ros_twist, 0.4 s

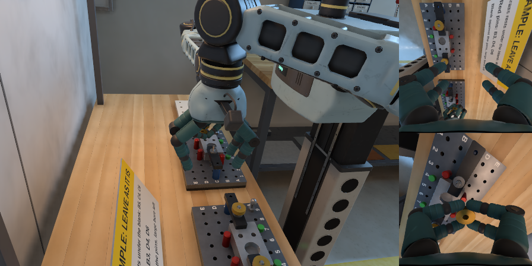R 344 -8 101, 1 0 -100, 86 52 0, 1, tips 19 -8 108, 19 9 108, -19 9 108, -19 -9 108. L 403 301 251, 0 0 -100, 100 -1 0, 64, tips 19 40 124, 19 -39 124, -19 -40 124, -19 40 124. Base. Camera 513 667 516, -20 -84 -50, -98 18 9

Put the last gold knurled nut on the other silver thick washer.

right_twist: {linear: {x: -0.059, y: 0.051, z: 0.001}, angular: {x: -0.01, y: -0.01, z: 1.37}}
right_gripper: {position: 0.000}
right_thumb: {thumb_x: 0.000, thumb_y: 0.000, thumb_z: 0.000}
right_index: {index_x: 0.000, index_y: 0.000, index_z: 0.000}
right_middle: {middle_x: 0.000, middle_y: 0.000, middle_z: 0.000}
right_ring: {ring_x: 0.000, ring_y: 0.000, ring_z: 0.000}
left_twist: {linear: {x: 0.000, y: 0.000, z: 0.000}, angular: {x: 0.00, y: 0.00, z: 0.00}}
left_gripper: {position: 0.064}
left_thumb: {thumb_x: 0.000, thumb_y: 0.000, thumb_z: 0.000}
left_index: {index_x: 0.000, index_y: 0.000, index_z: 0.000}
left_middle: {middle_x: 0.000, middle_y: 0.000, middle_z: 0.000}
left_ring: {ring_x: 0.000, ring_y: 0.000, ring_z: 0.000}
cmd_vel: {linear: {x: 0.000, y: 0.000}, angular: {z: 0.000}}
